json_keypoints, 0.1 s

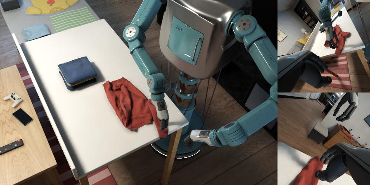R 414 168 47, 0 0 -100, 48 87 0, 31, tips 15 24 124, 21 70 126, 4 70 126. L 447 392 155, 0 -1 -100, -41 91 0, 24, tips 15 -28 124, 21 -66 126, 4 -66 126. Base. Camera 1027 643 1171, -45 -47 -76, -75 66 3
{"right": {"points": [414.1, 168.0, 166.8, 401.2, 145.3, 46.9, 426.1, 190.3, 46.7], "thumb": [14.7, 23.5, 124.4], "index": [21.4, 69.7, 125.7], "middle": [4.1, 70.2, 125.5]}, "left": {"points": [447.2, 392.2, 274.8, 437.8, 411.5, 154.7, 455.6, 371.7, 154.9], "thumb": [14.9, -27.7, 124.4], "index": [21.2, -66.2, 125.6], "middle": [3.6, -66.4, 125.5]}, "base": [0.0, 0.0, 0.000]}

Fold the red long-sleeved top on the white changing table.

{"right": {"points": [413.8, 170.4, 151.8, 401.1, 147.7, 31.9, 426.3, 192.3, 31.7], "thumb": [14.8, 23.3, 124.4], "index": [21.4, 69.0, 125.7], "middle": [4.1, 70.3, 125.5]}, "left": {"points": [447.2, 392.2, 274.8, 437.7, 411.5, 154.7, 455.6, 371.5, 154.8], "thumb": [15.1, -27.5, 124.4], "index": [21.1, -66.2, 125.6], "middle": [3.7, -66.4, 125.5]}, "base": [0.1, 0.2, 0.000]}
